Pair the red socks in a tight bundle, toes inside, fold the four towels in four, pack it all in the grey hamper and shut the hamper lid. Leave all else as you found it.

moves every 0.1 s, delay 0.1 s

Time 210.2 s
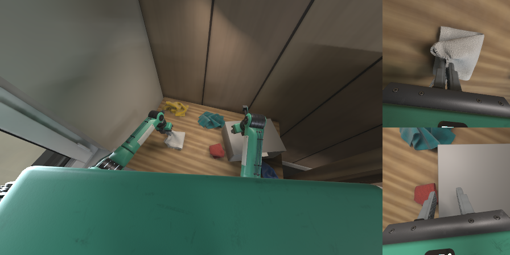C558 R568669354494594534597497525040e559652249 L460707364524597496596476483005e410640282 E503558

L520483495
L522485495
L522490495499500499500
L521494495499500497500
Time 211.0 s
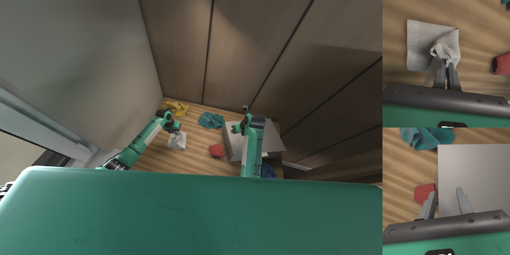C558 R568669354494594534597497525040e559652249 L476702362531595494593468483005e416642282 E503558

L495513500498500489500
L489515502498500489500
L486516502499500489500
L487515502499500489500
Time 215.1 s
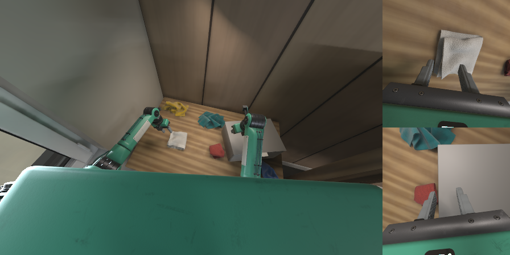C558 R568669354495594534597497525040e559652249 L457703367530595495594469483050e408638284 E503558

L529516476503500516500
L525515480503500516507
L518515485503500514500
L512515490502500511500
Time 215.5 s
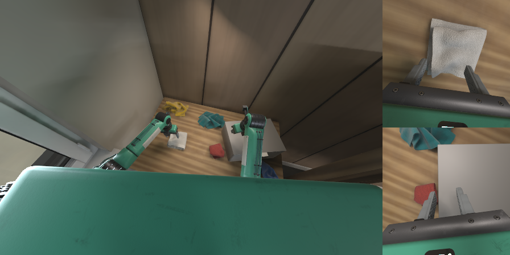C558 R568669354494594534597497525040e559652249 L466708360511599498598489482076e414642281 E503558

L507515493501500507500
L506515495
L504515496
L503515497
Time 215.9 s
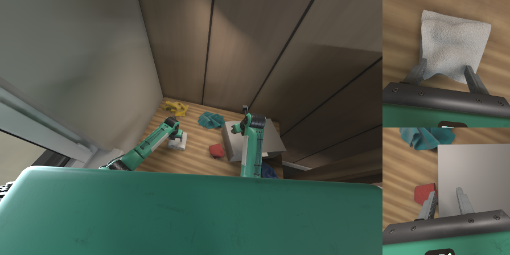C558 R568669354494594534597497525040e559652249 L470715357500600500598500482076e419643281 E503558

L502515498
L502514498
L501509498
hold
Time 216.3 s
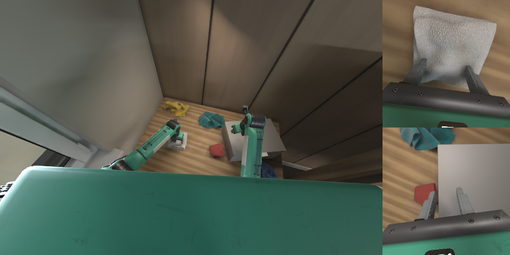C558 R568669354494594534597497525040e559652250 L472721356500600500598500482076e421643281 E503558

hold
hold
L499503495
L500499490
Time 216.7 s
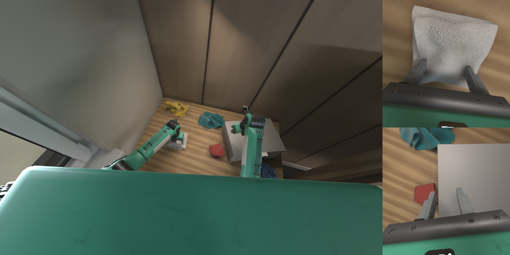C558 R568669354494594534597497525040e559652250 L472722356501600500598499482076e422643281 E503558

L501499484
L501500480e493502490
L502500475
L503501470
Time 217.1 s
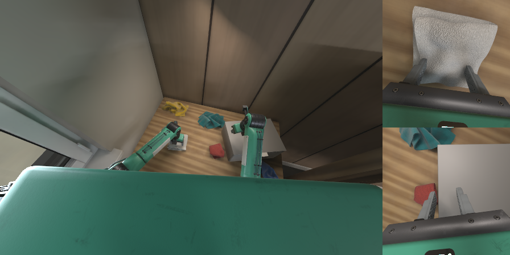C558 R568669354494594534597497525040e559652249 L472721351500600500598500482076e420644278 E503558

L503502466
L502501463
L502501463
L503501465
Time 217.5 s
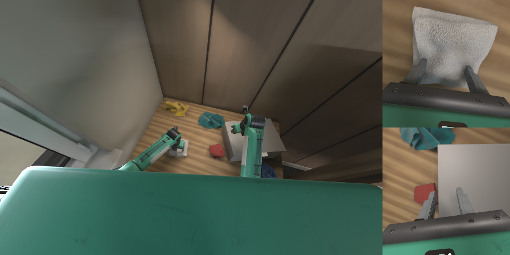C558 R568669354494594534597497525040e559652249 L474721339500600500598500482076e416647269 E503558

L502501467
L502502468
L502502469
L502501471
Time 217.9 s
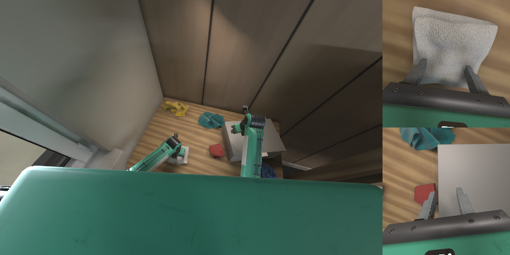C558 R568669354494594534597497525040e559652250 L475721326500600501598500482076e413648259 E503558

L501501471
L501502471
L501502472
L501501474
